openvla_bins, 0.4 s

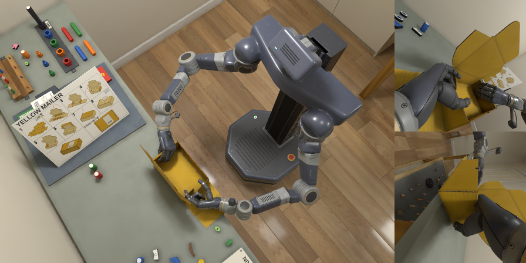R -164 119 1528, -45 75 49, 67 64 -38, 16, tips 15 32 124, 21 62 125, 4 62 125, -13 63 122, -28 65 109. L -16 244 1426, -58 -71 40, 80 -58 13, 39, tips 16 -11 125, 16 -85 126, 6 -44 73, -10 -41 65, -21 -40 59. Base. Camera 2372, -5 -34 -94

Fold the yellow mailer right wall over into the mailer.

127 125 120 128 128 128 42 128 128 128 128 128 128 128 128 128 128 128 128 128 128 128 128 128 128 128 128 128 101 128 128 128 128 128 128 128 128 128 128 128 128 128 128 128 128 128 128
